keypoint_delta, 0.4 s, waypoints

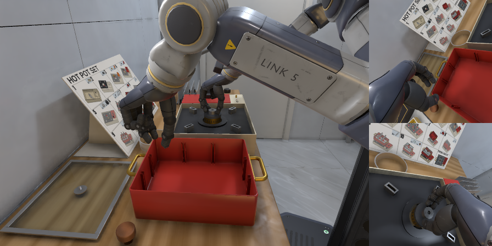R 80 290 703, 0 100 0, -72 0 69, 29, tips 14 24 124, 24 69 125, 6 68 125, -10 43 56, -22 42 51. L -62 207 371, 0 100 0, 75 0 -66, 24, tips 15 -27 124, 24 -66 125, 7 -66 125, -10 -40 66, -21 -39 60. Base. Camera 399, -2 43 90, 100 5 0

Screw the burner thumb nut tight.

R500501501518499536481499464t500499500i500499500r500500500l500500501 L500500501504499496497499502t500500500i500501500r500500500l500500500 B500500500
